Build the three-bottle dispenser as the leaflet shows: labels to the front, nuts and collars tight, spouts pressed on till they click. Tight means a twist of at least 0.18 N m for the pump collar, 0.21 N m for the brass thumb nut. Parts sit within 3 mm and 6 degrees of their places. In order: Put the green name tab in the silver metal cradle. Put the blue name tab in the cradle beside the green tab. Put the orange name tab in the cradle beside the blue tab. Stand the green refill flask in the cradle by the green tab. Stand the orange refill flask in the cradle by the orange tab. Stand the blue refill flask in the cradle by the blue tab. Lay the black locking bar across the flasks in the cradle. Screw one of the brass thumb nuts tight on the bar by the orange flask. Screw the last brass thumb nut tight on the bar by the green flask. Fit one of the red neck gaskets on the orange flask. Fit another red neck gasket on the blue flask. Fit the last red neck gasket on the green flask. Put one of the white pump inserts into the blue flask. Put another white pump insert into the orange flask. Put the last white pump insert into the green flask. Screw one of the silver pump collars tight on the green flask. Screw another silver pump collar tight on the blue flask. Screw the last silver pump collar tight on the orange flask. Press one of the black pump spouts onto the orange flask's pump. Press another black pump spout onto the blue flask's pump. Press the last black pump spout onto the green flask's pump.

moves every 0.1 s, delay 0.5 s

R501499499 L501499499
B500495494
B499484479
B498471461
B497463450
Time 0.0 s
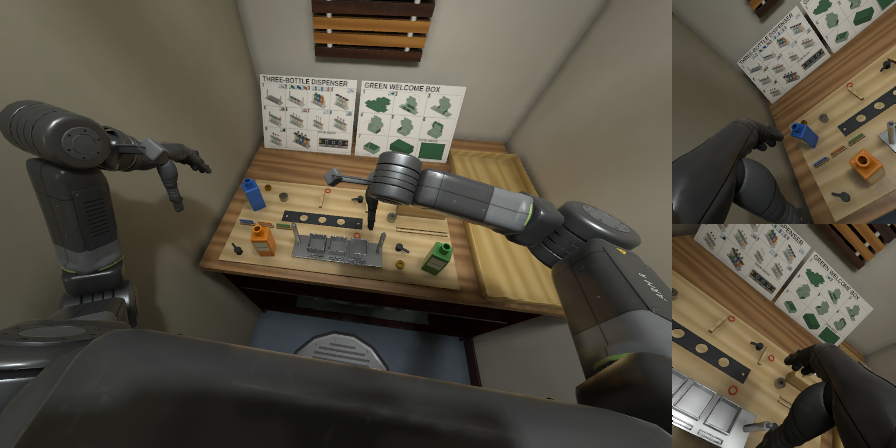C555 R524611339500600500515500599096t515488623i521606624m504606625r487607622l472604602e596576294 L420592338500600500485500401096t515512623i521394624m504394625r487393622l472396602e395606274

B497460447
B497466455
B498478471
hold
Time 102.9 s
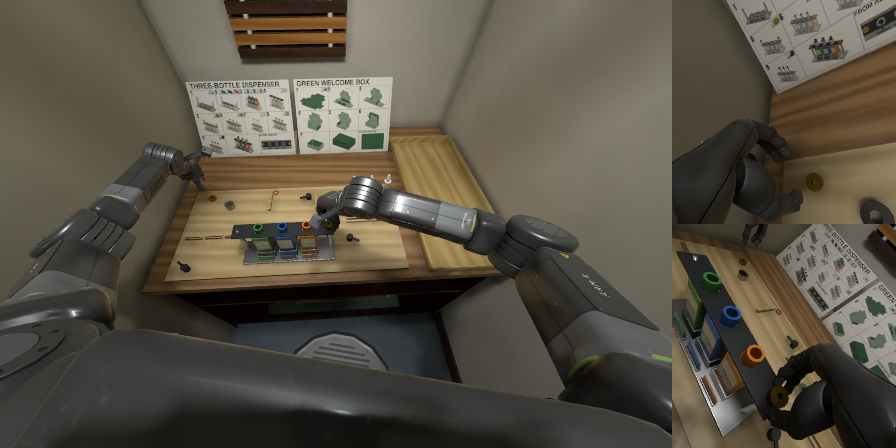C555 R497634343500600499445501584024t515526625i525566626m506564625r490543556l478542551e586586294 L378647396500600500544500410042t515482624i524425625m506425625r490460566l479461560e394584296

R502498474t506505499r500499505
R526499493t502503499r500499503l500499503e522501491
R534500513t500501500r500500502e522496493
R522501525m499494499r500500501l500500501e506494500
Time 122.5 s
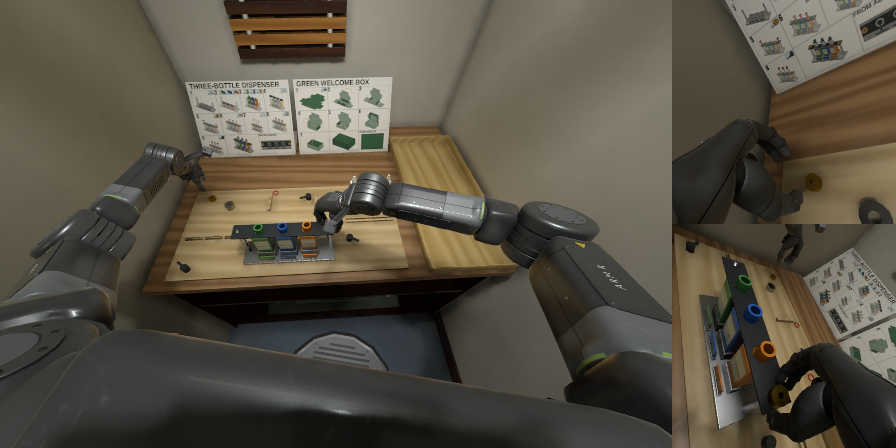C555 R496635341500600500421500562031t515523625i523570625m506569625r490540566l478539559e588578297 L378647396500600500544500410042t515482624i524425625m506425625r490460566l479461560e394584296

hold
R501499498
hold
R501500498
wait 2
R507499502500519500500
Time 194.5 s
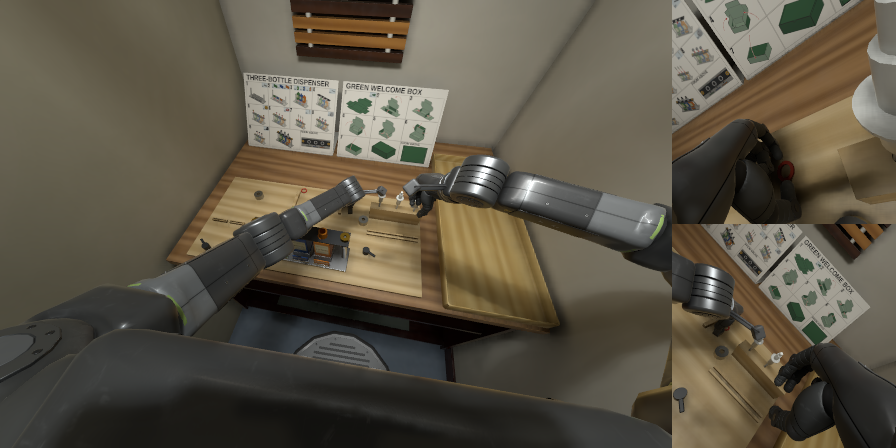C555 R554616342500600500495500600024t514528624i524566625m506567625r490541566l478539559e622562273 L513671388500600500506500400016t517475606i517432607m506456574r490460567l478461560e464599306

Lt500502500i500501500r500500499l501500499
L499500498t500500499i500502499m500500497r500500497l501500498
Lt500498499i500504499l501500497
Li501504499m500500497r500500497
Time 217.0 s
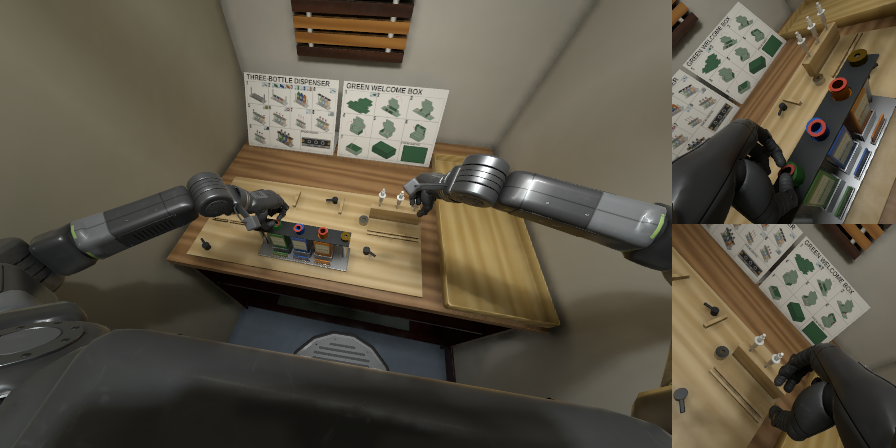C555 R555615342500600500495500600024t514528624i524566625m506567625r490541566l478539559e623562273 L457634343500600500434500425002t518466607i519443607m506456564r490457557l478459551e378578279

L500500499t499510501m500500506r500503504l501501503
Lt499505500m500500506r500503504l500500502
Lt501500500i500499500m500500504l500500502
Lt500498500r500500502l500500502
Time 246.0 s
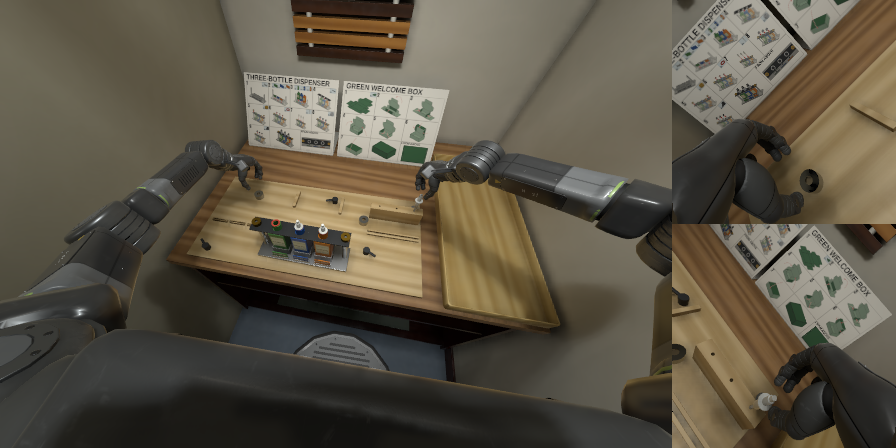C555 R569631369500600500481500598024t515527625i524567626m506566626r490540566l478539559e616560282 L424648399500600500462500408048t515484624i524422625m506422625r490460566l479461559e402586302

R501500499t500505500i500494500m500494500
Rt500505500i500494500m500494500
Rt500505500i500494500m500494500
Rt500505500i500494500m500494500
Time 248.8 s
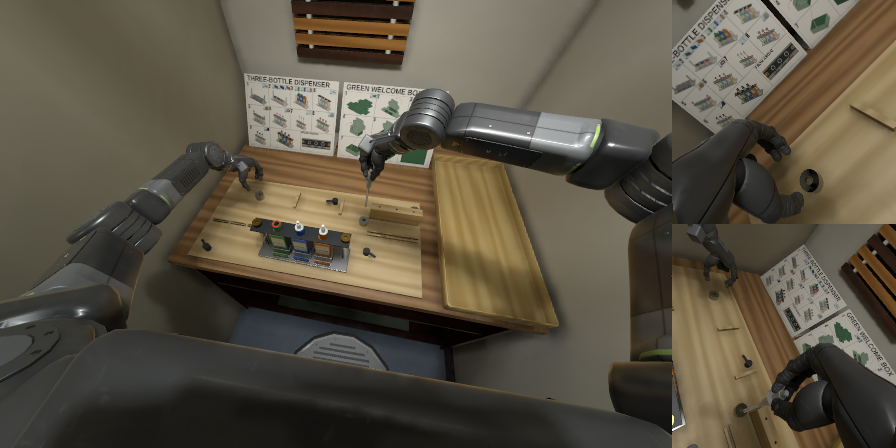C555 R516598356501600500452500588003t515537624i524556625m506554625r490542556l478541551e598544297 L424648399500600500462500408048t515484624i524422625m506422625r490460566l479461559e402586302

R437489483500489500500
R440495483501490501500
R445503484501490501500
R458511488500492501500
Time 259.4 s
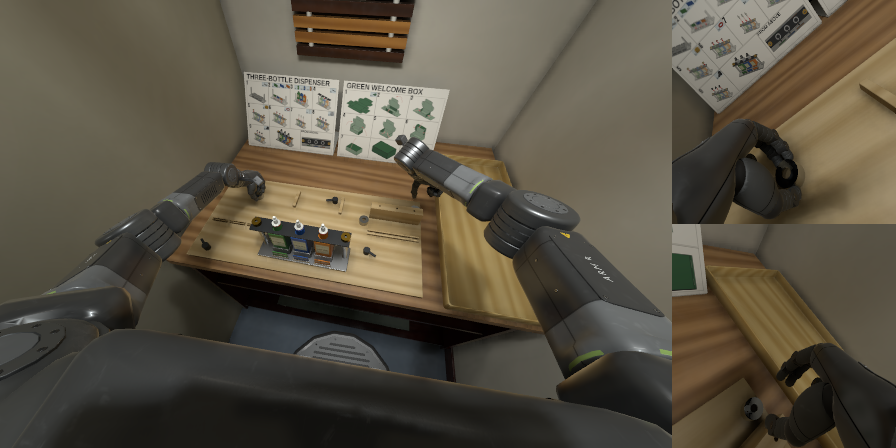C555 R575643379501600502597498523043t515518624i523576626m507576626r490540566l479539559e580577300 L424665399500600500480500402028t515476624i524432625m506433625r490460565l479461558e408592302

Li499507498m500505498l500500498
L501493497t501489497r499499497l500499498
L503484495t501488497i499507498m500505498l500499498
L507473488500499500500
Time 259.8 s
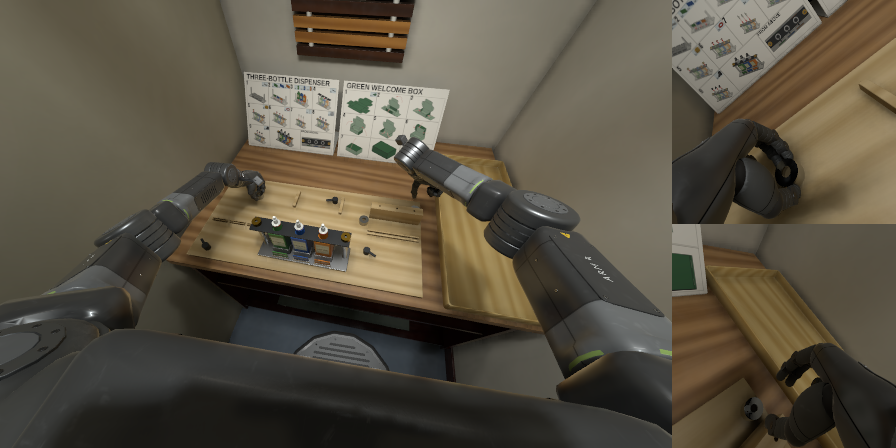C555 R575643379501600502597498523043t515518624i523576626m507576626r490540566l479539559e580577300 L424665399500600500480500402028t515475624i524432625m506433625r491460561l479460555e408592302

L514464476500497500500r500499499l500499499
L520458464500496500500t501486497i499507498m500505498l500499499e464486478
L525457457500495500500i499508498m500506498r500499499
L528456453499494500500r500499499
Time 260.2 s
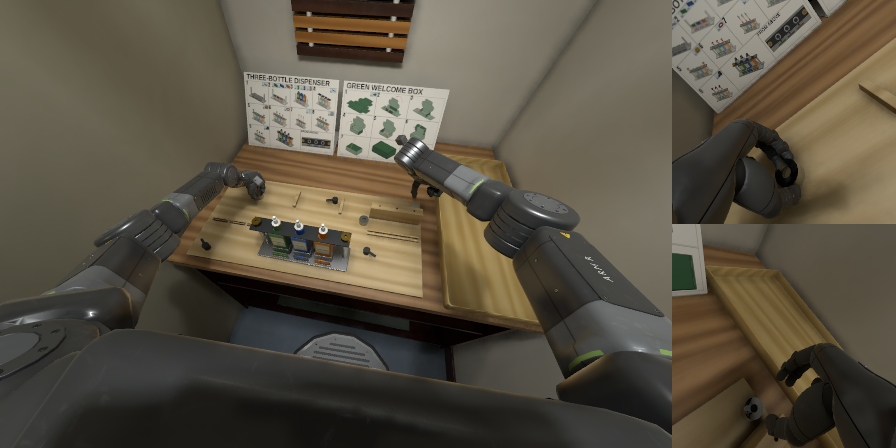C555 R575643379501600502597498523043t515518624i523576626m507576626r490540566l479539559e580577300 L424664398500600500480500402028t515476624i524433625m506434625r490460558l479460553e406591301

L528458452499494500500r500498499
L528457452499494499500
L528457452499494499500
L528458452499494500500
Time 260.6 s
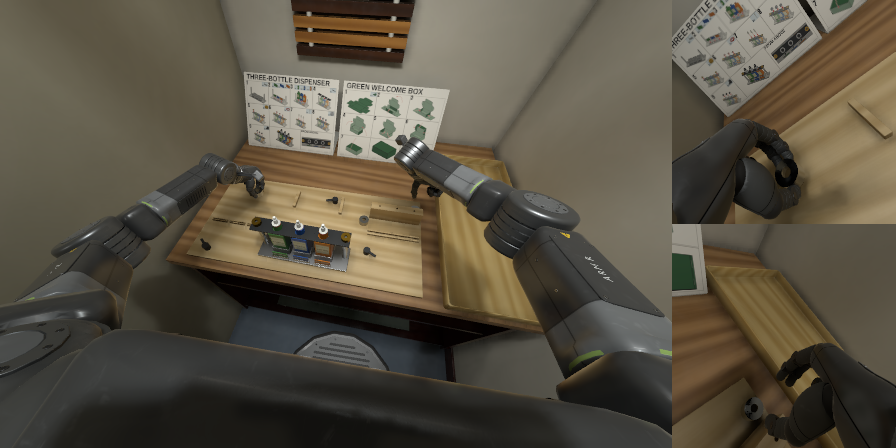C555 R575643379501600502597498523043t515518624i523576626m507576626r490540566l479539559e580577300 L430649388500600501485501401028t515476624i524433625m506434625r490459557l478459551e392587292

L528460453499494500500
L528465453499494500500
L527473454499494500500e507500509
L523487462499495500500e508503509
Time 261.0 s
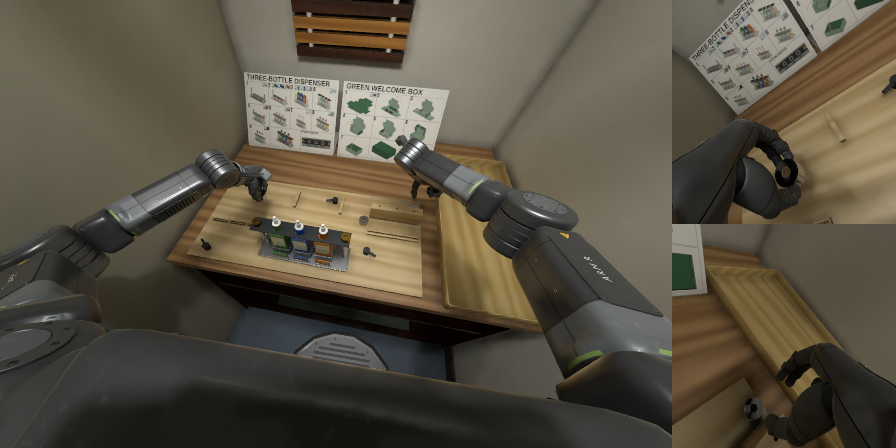C555 R575644379501600502597498523043t515518624i523576626m507576626r490540566l479539559e580577300 L441632369500600501493501400028t515476624i524433625m506434625r490457556l478458551e384582286

L515504476
L508511488499499500500
L503508495
L501502498
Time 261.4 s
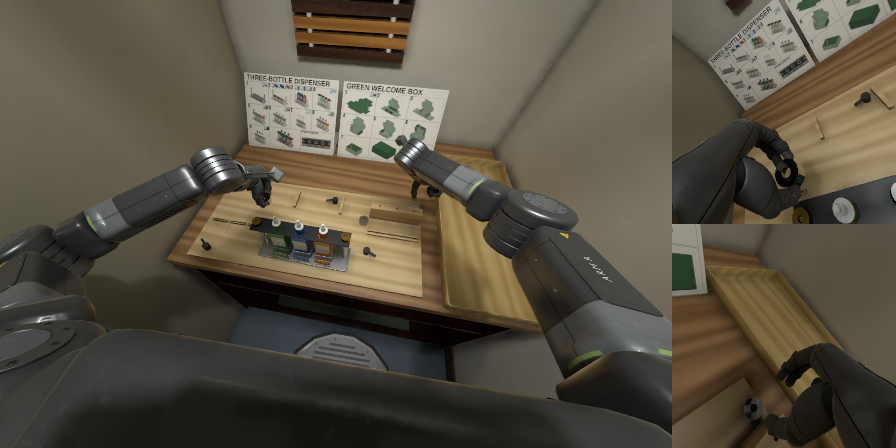C555 R575643379501600502597498523043t515518624i523576626m507576626r490540566l479539559e580577300 L452618350500600501502501400028t515476624i524433625m506434625r490457556l478458551e384581287

hold
hold
L501500499500500499500
L501502499500500498500
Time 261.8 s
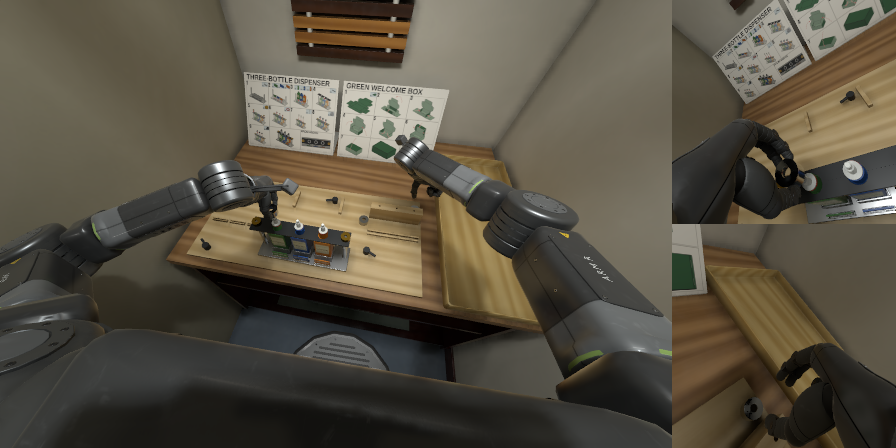C555 R575643379501600502597498523043t515518624i523576626m507576626r490540566l479539559e579577300 L457618341500600501506501400028t515476624i524433625m506434625r490457556l478458551e385583287

L500505499500500498500
L500506499
L501509498
L501510498
L501510499
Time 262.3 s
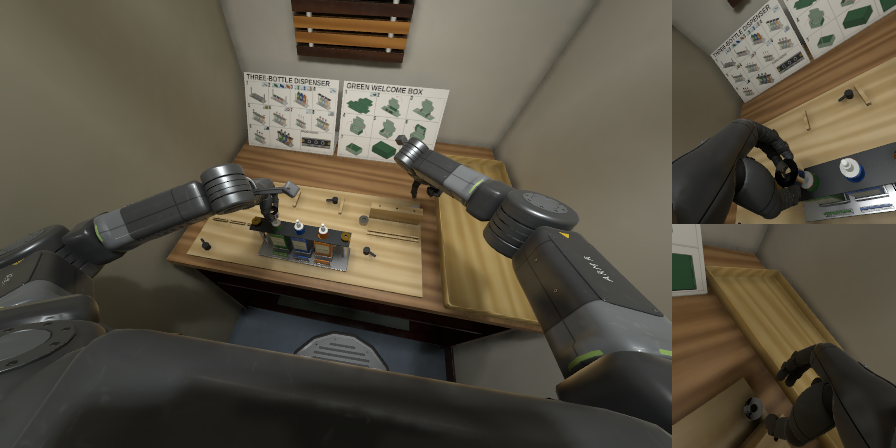C555 R575643379501600502597498523043t515518624i523576626m507576626r490540566l479539559e580577300 L457619341501600500506500400028t515476624i524433625m506434625r490457556l478458551e385583286

L501509499
L501506499
L501503499
hold
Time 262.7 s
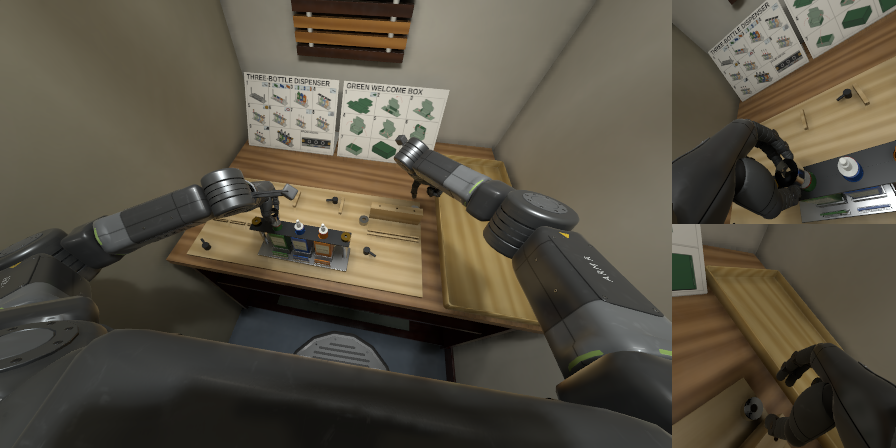C555 R575643379501600502597498523043t515518624i523576626m507576626r490540566l479539559e580577300 L457623341503600500506500400028t515476624i524433625m506434625r490457556l478458551e385584285

hold
hold
L500499499
L500500499
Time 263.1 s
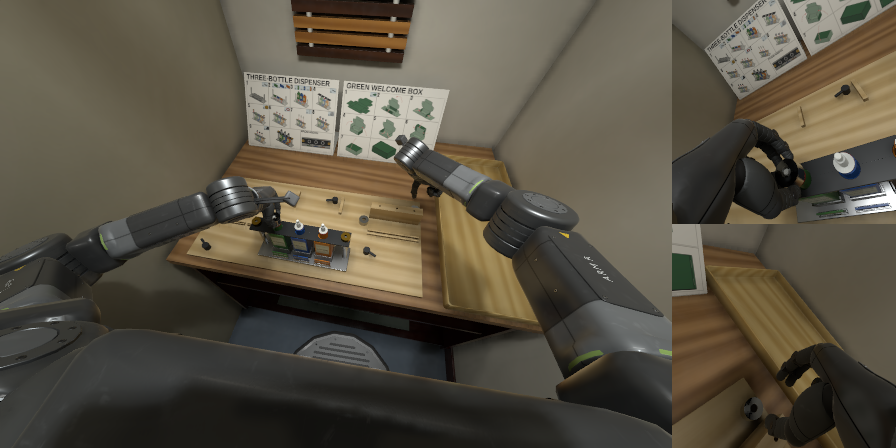C555 R575643379501600502597498523043t515518624i523576626m507576626r490540566l479539559e580577300 L457626341503600500506500400028t515476624i524433625m506434625r490457556l478458551e385585284

L500501500501500500500
hold
L500501499
hold
L501501499
L501501499
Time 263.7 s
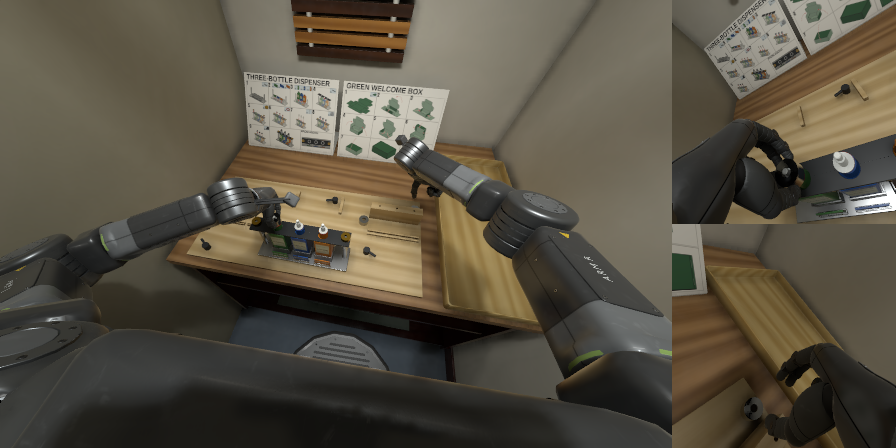C555 R575643379501600502597498523043t515518624i523576626m507576626r490540566l479539559e580577300 L457627341503600500506500400028t515476624i524433625m506434625r490457556l478458551e385585284

L501502499
L501501499m500505499
L501501499
L501501499
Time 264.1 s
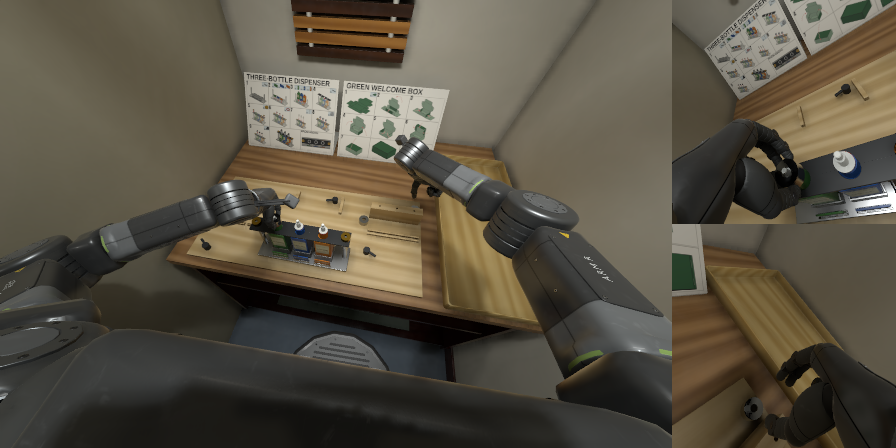C555 R575643379501600502597498523043t515518624i523576626m507576626r490540566l479539559e580577300 L457628342503600501506501400028t515476624i524433625m506434625r490457556l478458551e385586284

L501502499
L501502499
hold
hold
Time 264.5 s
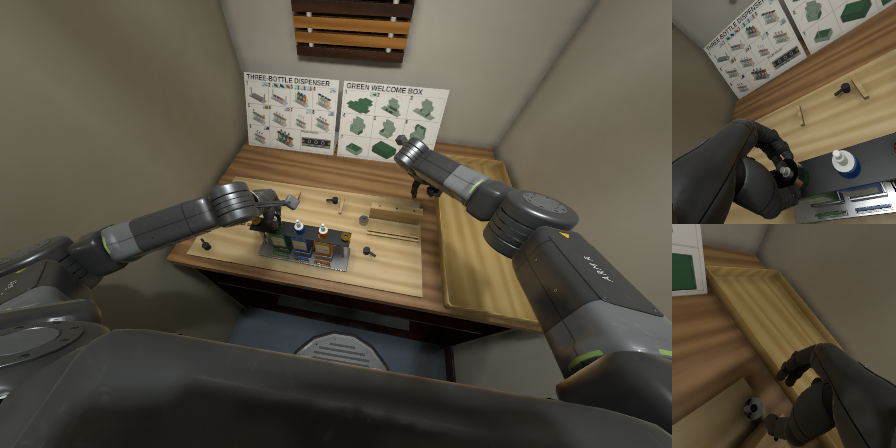C555 R575643379501600502597498523043t515518624i523576626m507576626r490540566l479539559e580577300 L457629342503600501506501400028t515476624i524433625m506434625r490457556l478458551e385586283

Lt501490498i499506499m500504499
L500500499t500496500i500502500m500501500
Lt500501500i500499500m500499500
Lt500501500i500499500
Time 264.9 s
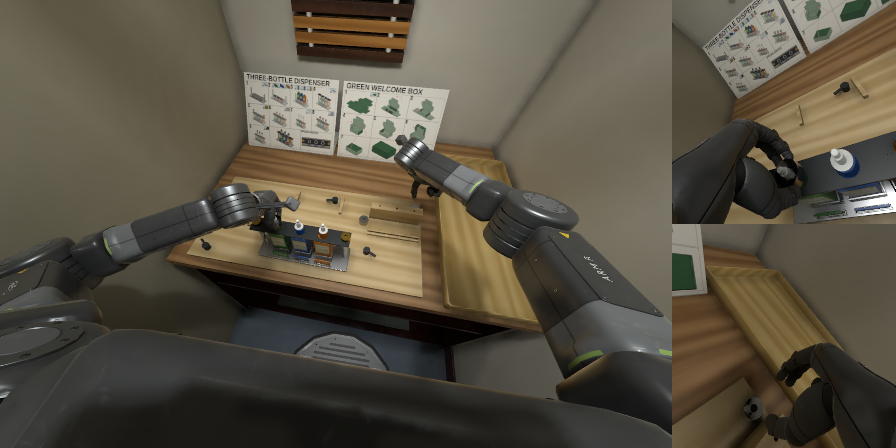C555 R575643379501600502597498523043t515518624i523576626m507576626r490540566l479539559e580577300 L457630342503600501506501400028t515476624i524433625m506434625r490457556l478458551e385587283

Lt500502500i500498500m500498500
Lt500502500i500498500m500497500
Lt500504500i500495500m500494500r500501501l500501501
L501499499t500503500r500501502l501502503
Lt500501500r500502506l501502505
Lr500501504l500500504
Lm500499500l500500503
Li499500500r500502503
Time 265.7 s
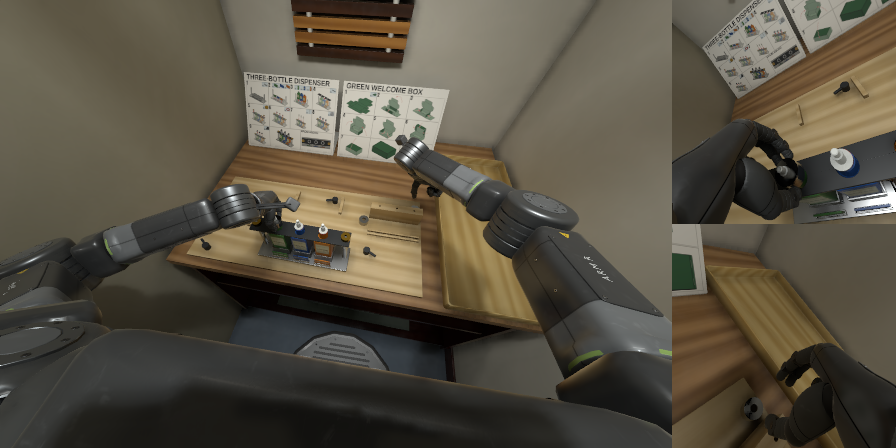C555 R575643379501600502597498523043t515518624i523576626m507576626r490540566l479539559e580577300 L457630342503600501506501400034t515479624i524430625m506430625r490457556l478459551e385587283

L502499499r500502503l500500502
L508499499500500501500r500501503
L513498500499500503500l500500502
L514498506r500499501
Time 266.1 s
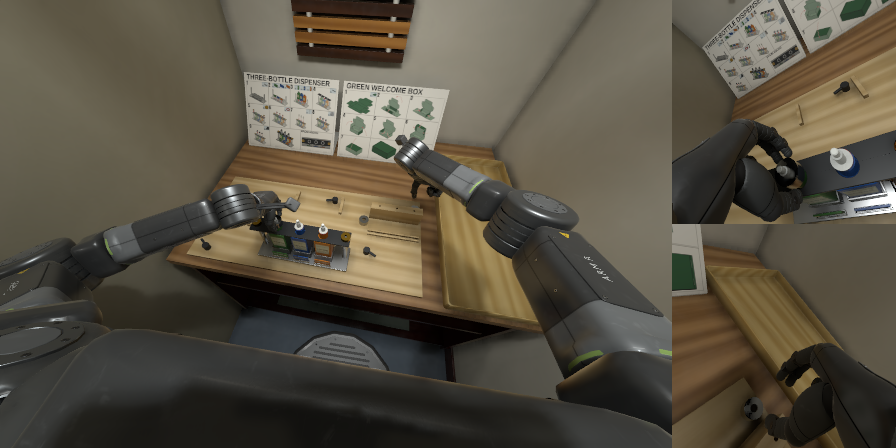C555 R575643379501600502597498523043t515518624i523576626m507576626r490540566l479539559e580577300 L457630342503600501506501400040t515481624i524426625m506426626r490459561l478460556e385587283

L507498510r500499501
L486499506r500499501
L468498498
L471498485
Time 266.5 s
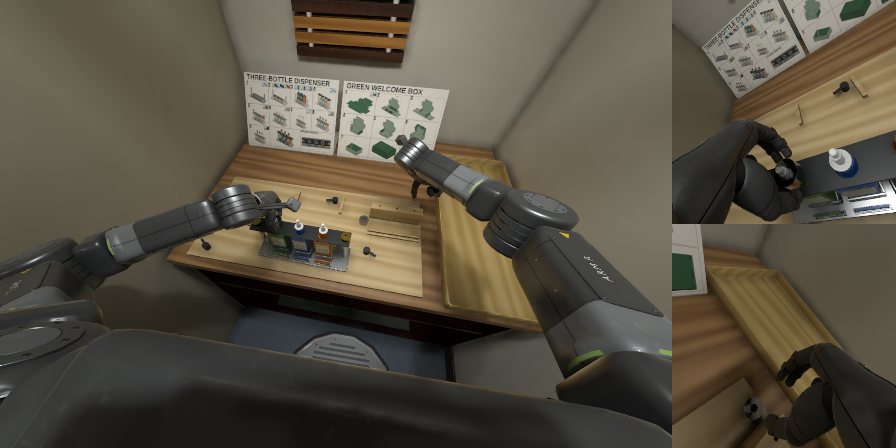C555 R575643379501600502597498523043t515518624i523576626m507576626r490540566l479539559e580577300 L459631342502600501506501400040t515481624i523426625m506425626r490461564l478460558e388589285

L489499478t496495499
L518500483e509508506
L536499496e526519521
L532499511
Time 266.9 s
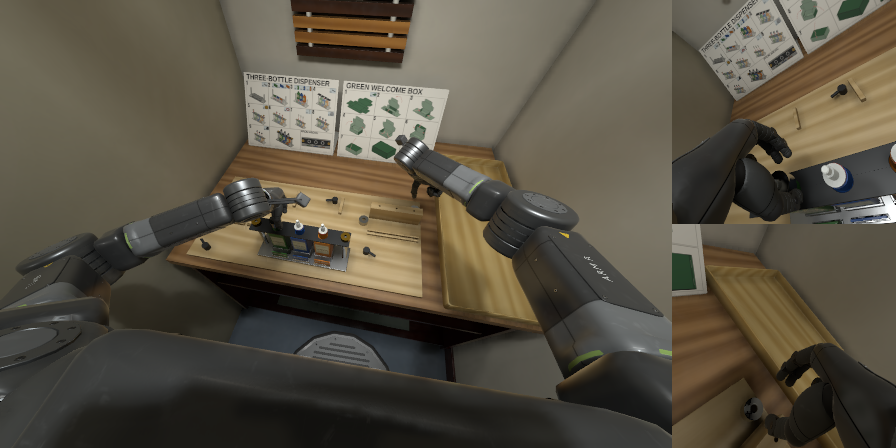C555 R575643379501600502597499523043t515518624i523576626m507576626r490540566l479539559e579577300 L457630344500600499506499400043t519484625i523426625m506425626r490460566l478460559e385587284

L511500520t500501500
L482499515
L465498502
L471499485
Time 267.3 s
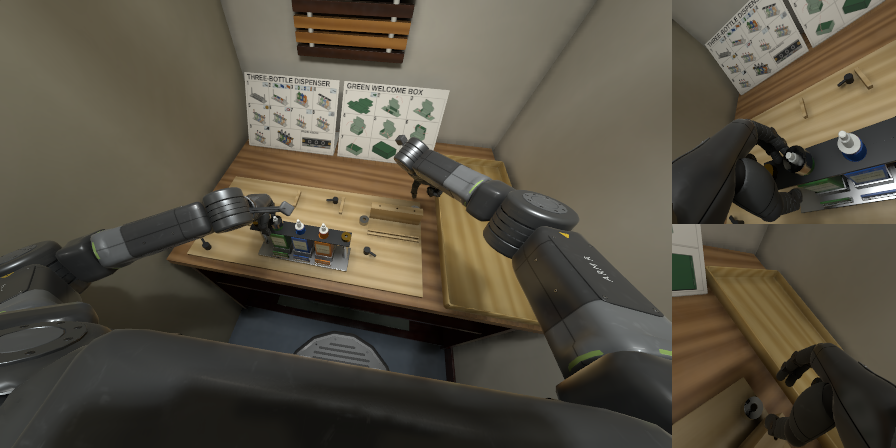C555 R576643379501600502597498523043t515518624i523576626m507576626r490540566l479539559e580577301 L457630339500600500506500400042t515480624i523421626m506425626r490460566l478460559e387588285

L490499478t497496500
L519500482
L536499496
L532499511e526516523
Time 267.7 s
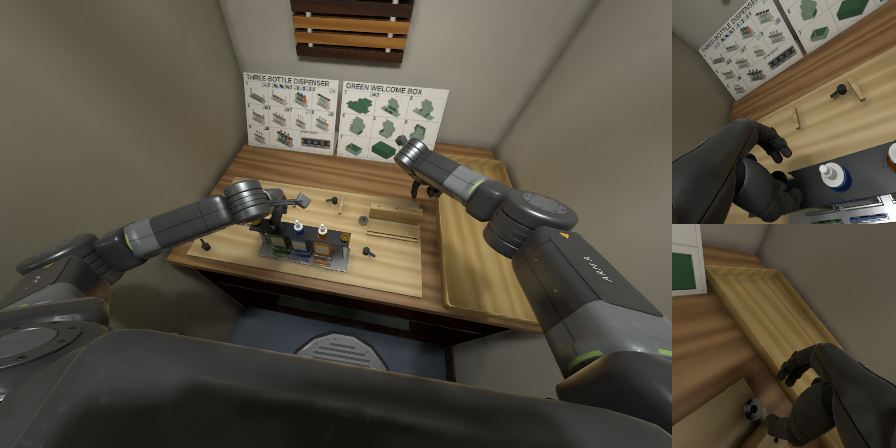C555 R575644379501600502597499523043t515518624i523576626m507576626r490540566l479539559e579577300 L457631344500600499506499400043t518484624i523426626m506425626r490460566l478460559e385587284

L512499520
L482499515
L465499502
L471499485
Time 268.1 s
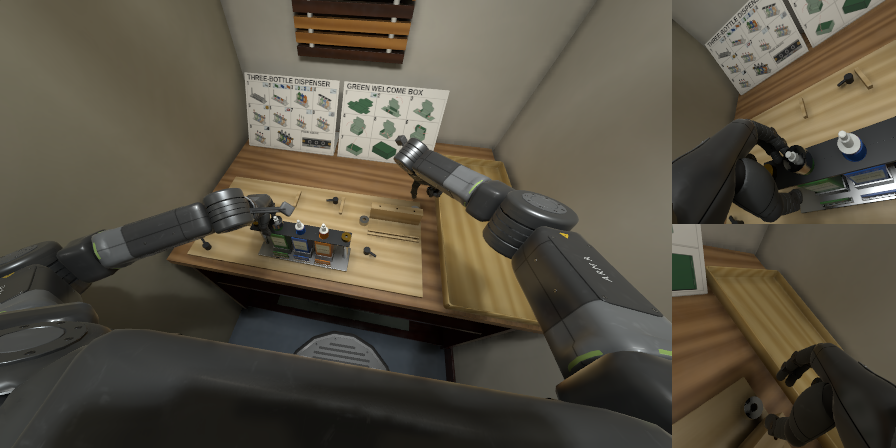C555 R576643379501600502597498523043t515518624i523576626m507576626r490540566l479539559e580577301 L457631339500600500506500400043t515481624i523421626m506425626r490460566l478460559e388589284

L491499477
L519499482
L536499497
L532499511
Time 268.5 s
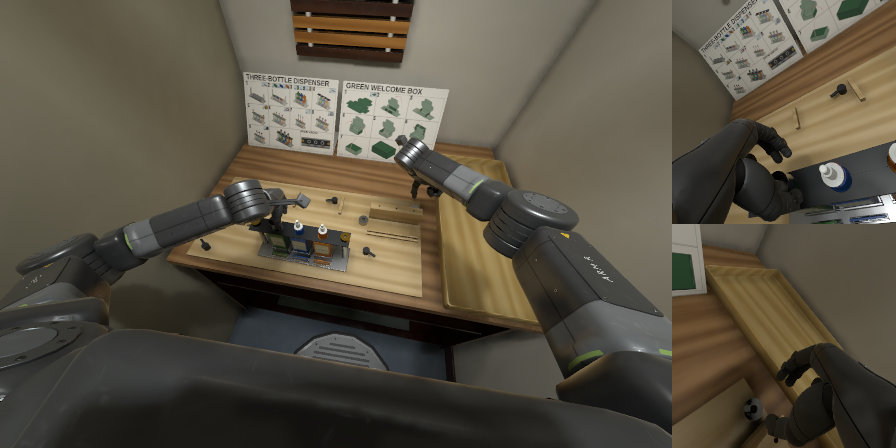C555 R575644379501600502597499523043t515518624i523576626m507576626r490540566l479539559e579577300 L457631344500600499506499400043t518484625i523426626m506425626r490460566l478460559e384586284

L512499520i501504499e513503514
L483499515e489487497
L465499502
L471499485i500499501
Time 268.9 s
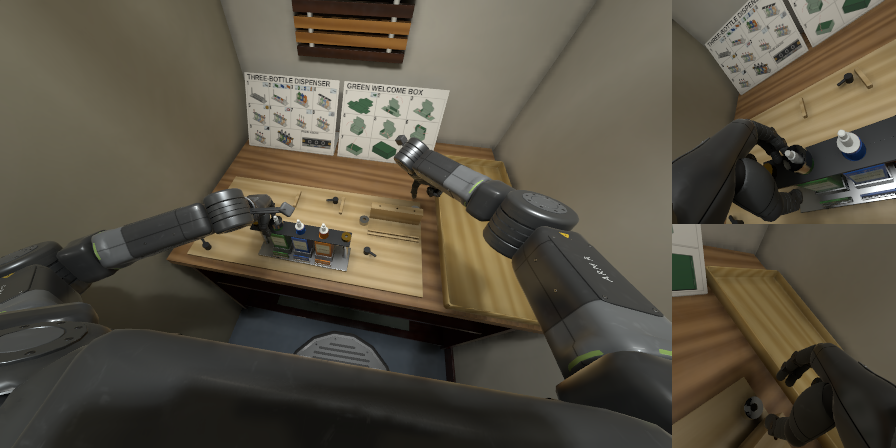C555 R576643379501600502597498523043t515518624i523576626m507576626r490540566l479539559e580577301 L457631339500600500506500400043t515481624i523421626m506425626r490460566l478460559e388589284

L489499477
L519500483
L536499496
L533499511i500504499
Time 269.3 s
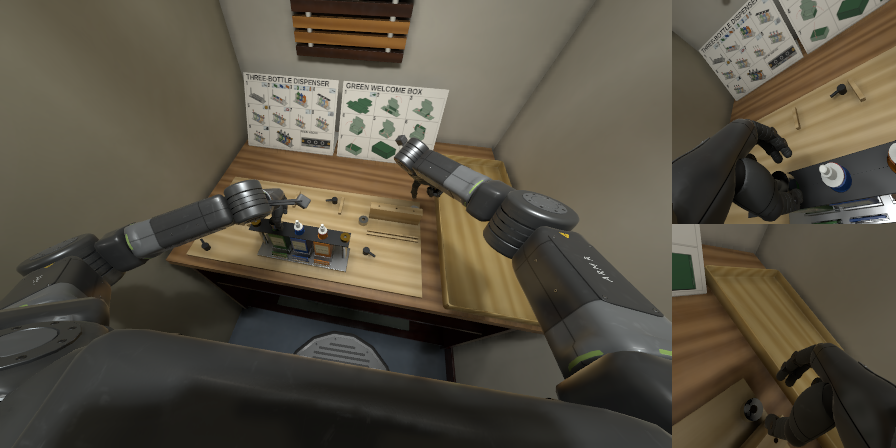C555 R575644379501600502597499523043t515518624i523576626m507576626r490540566l479539559e579577300 L457631344500600499506499400043t518483625i524427625m506425626r490459566l478460559e385587284

L512499520i500505499
L482499515i500501500
L464499502
L471499485e475480480
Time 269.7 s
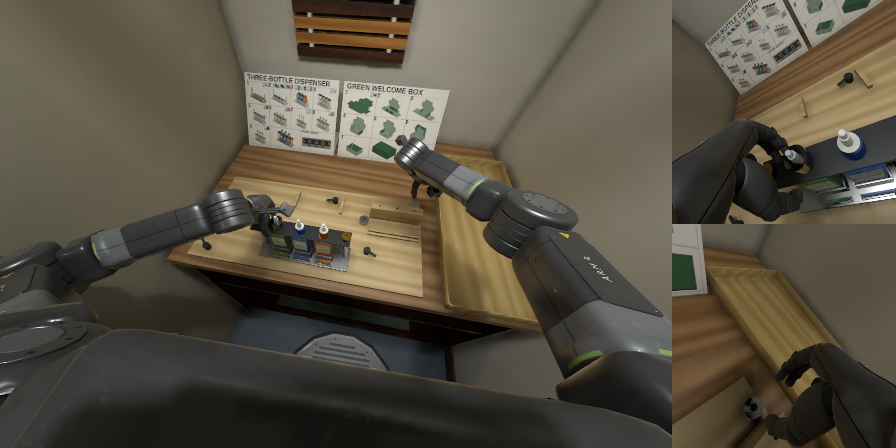C555 R576643379501600502597498523043t515518624i523576626m507576626r490540566l479539559e580577301 L457631339500600500506500400043t515481624i524421626m506425626r490459566l478460559e388589284

L490499477
L519499483
L536499496
L532499511i500504499
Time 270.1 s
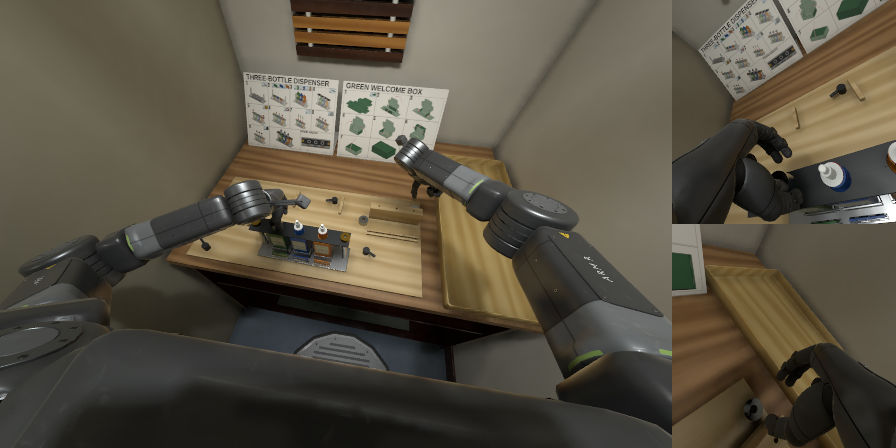C555 R575644379501600502597499523043t515518624i523576626m507576626r490540566l479539559e579577300 L457631344500600499506499400043t518483625i524426626m506425626r490459566l478460559e385587283

L512499520i500504499
L483499515
L465499502
L471499485i500499500
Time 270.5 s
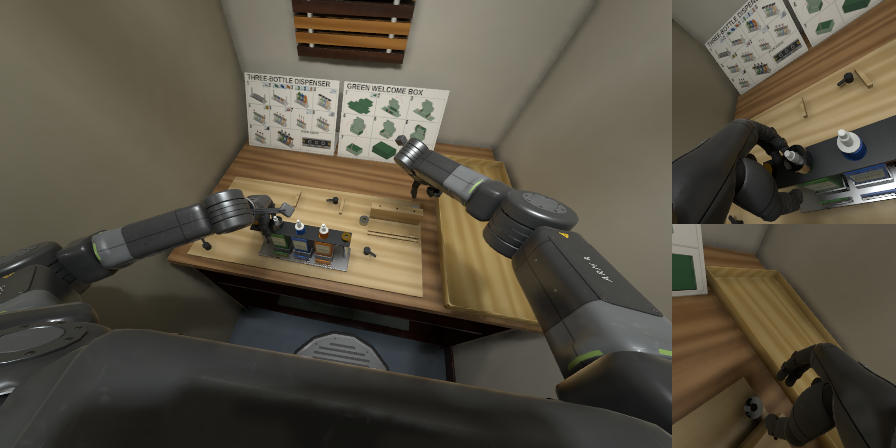C555 R576643379501600502597498523043t515518624i523576626m507576626r490540566l479539559e580577301 L457631339500600500506500400043t515481624i524421626m506425626r490459566l478460559e388589284

L490499477
L519499483e509509506
L536499496e526520521
L532499511i501504500e527516523
